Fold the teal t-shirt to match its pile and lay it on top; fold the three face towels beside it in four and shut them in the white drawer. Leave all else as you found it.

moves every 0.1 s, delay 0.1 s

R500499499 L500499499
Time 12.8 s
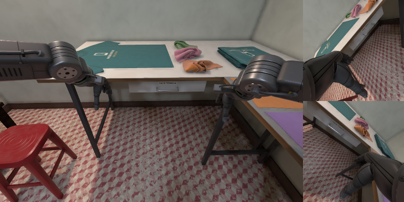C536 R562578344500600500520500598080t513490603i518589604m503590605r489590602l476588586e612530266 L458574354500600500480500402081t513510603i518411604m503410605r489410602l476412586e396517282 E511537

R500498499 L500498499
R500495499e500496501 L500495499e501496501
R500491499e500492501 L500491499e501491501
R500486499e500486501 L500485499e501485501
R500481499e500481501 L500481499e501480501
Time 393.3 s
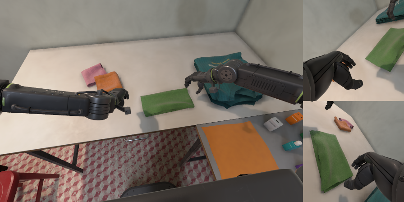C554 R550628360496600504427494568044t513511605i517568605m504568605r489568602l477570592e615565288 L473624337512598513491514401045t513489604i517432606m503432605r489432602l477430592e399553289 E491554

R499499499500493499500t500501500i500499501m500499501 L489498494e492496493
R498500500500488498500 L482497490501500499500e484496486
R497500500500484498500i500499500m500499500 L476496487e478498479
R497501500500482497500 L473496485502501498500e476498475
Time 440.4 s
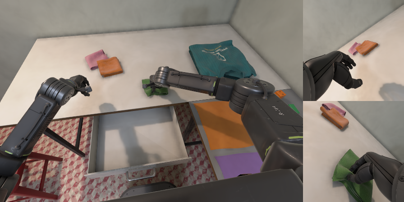C554 R504644374495600499479499598004t513527605i518544606m503544606r490541603l477541592e574581313 L429620354508597524528521406040t513487604i518435605m503435605r490434602l477432592e399604256 E491554

Rt502527489i498487494m501494496
R501502498t504536483i498482492m501492495r500499500
R501502499
hold
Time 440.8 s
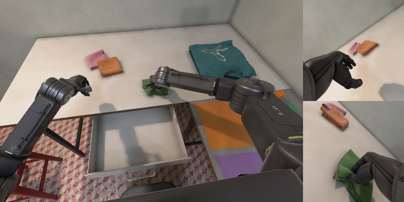C554 R504644374495600499479500598002t512529605i515544605m503543605r489539602l477540592e574582313 L429620354508597524528521406040t513487604i518435605m503435605r490434602l477432592e399604256 E491554

Ri499481491
R500503499m501491495
hold
R500502499
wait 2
R501496499
R501490499
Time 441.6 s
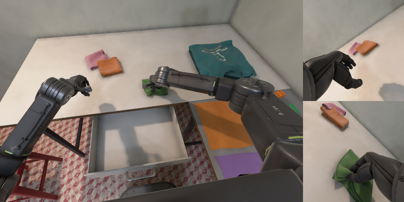C554 R504644374495600499479500598001t512529605i517543606m502543605r489539602l477540592e574582313 L429620354508597524528521406040t513487604i518435605m503435605r490434602l477432592e399604256 E491554

R501480499500501499500
R501472499
R500467498500501499500
R501466497500501498500m502490495
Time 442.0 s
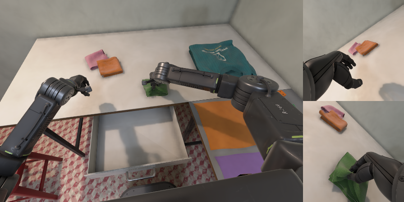C554 R504637374496600499479500598001t512530605i517543606m502544605r489539602l477540592e575579313 L429620354508597524528521406040t513487604i518435605m503435605r490434602l477432592e399603255 E491554

R501464496500501498500
R501463494500501498500
R501463491501501498500e505480505
R502465487501501498500e506481504
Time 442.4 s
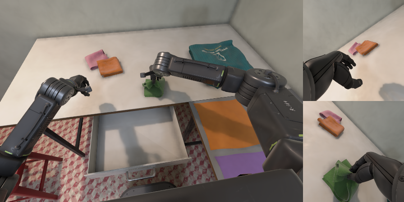C554 R504625373498600499481500598001t513530605i518543606m505544606r489539602l477540592e577575314 L429620354508597524528521406040t513487604i518435605m503435605r490434602l477432592e399603256 E491554

R502470484500501498500
R503476482e508485501
R504482479500501499500e508483501
R504487476500502499500e509480501
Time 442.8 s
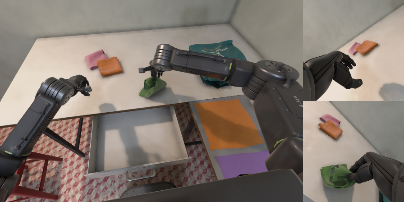C554 R505615368500600500482500598001t513530605i518543606m505544606r489538602l477540592e579569315 L429620354508597524528521406040t513487604i518435605m503435605r490434602l477432592e399603256 E491554

R504491470e511478500
R505494467499502500500e510475500
R505496468499502500500e508475500
R505498474e505480500
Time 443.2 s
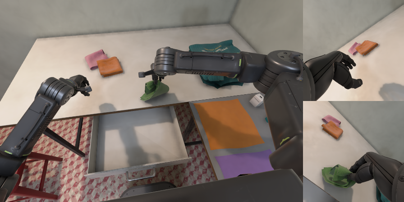C554 R506612358500600500484500599001t513530605i518543606m505544606r489538602l477540592e583561315 L429620354508597524528521406040t513487604i518435605m503435605r490434602l477432592e399603256 E491554

R503499483e503488500
Re502494500
hold
hold
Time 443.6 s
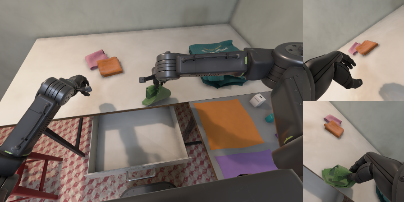C554 R507612353500600500485500599001t513530605i518543606m505544606r489538602l477540592e585556315 L429620354508597524528521406040t513487604i518435605m503435605r490434602l477432592e399603256 E491554

hold
hold
hold
hold
